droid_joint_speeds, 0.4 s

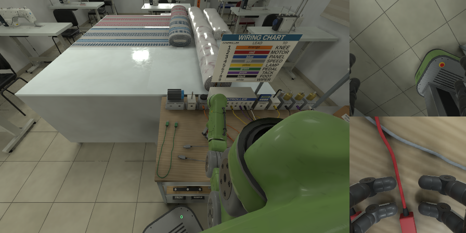R joints 38 -12 66 49 109 151 -8, 354 -456 4, -24 3 -97, 10 100 0, 24, tips 18 -20 130, 18 20 130, -18 20 131, -18 -20 131. L joints 54 -20 60 74 61 -149 119, 299 499 26, 0 0 -100, 38 -93 0, 126, tips 18 74 147, 18 -74 147, -18 -74 147, -18 74 147. Torso joints 719. Base. Head -30 50. Camera 99 -39 712, 56 -32 -76, -50 -87 0

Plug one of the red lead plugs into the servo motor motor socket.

[0.01, -0.04, 0.08, 0.00, -0.02, 0.04, -0.04, 0.81, 0.000, 0.000, 0.000, 0.000, 0.000, 0.000, 0.000, 0.000, 0.000, 0.000, 0.000, 0.000, 0.00, 0.00, 0.00, 0.00, 0.00, 0.00, 0.00, 0.00, 0.000, 0.000, 0.000, 0.000, 0.000, 0.000, 0.000, 0.000, 0.000, 0.000, 0.000, 0.000, 0.000, 0.000, 0.000, 0.000, 0.00, 0.00]
